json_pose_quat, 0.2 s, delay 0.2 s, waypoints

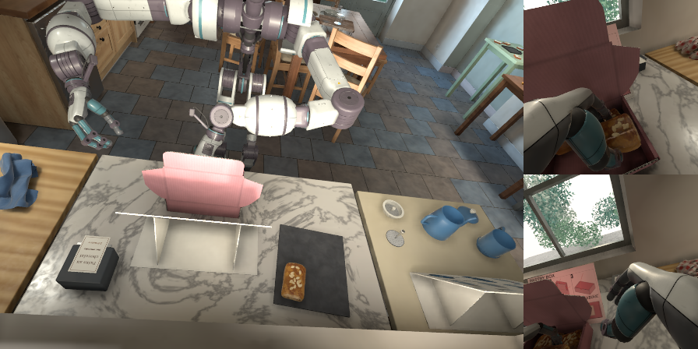R 675 -414 272, 18 72 -68, 97 -25 0, 40, tips 22 27 153, 30 88 155, 6 88 154. L 652 -161 116, -14 -31 -94, -99 2 14, 55, tips 21 -19 153, 29 -94 155, 6 -95 154. Base. Camera 1331 -30 917, -65 13 -75, 0 99 17
{"right": {"position": [0.675, -0.414, 0.272], "rotation": [0.248, -0.722, -0.562, -0.318], "gripper": 0.040, "thumb": [0.022, 0.027, 0.153], "index": [0.030, 0.088, 0.155], "middle": [0.006, 0.088, 0.154]}, "left": {"position": [0.652, -0.161, 0.116], "rotation": [0.161, 0.697, -0.696, 0.060], "gripper": 0.055, "thumb": [0.021, -0.019, 0.153], "index": [0.029, -0.094, 0.155], "middle": [0.006, -0.095, 0.154]}, "base": [0.000, 0.000, 0.000]}

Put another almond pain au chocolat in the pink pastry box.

{"right": {"rotation": [0.247, -0.723, -0.562, -0.317], "middle": [0.005, 0.089, 0.154]}, "left": {"position": [0.654, -0.163, 0.068], "rotation": [0.154, 0.698, -0.697, 0.055], "gripper": 0.051, "thumb": [0.021, -0.021, 0.153], "index": [0.029, -0.093, 0.155]}, "base": [0.001, 0.000, 0.000]}
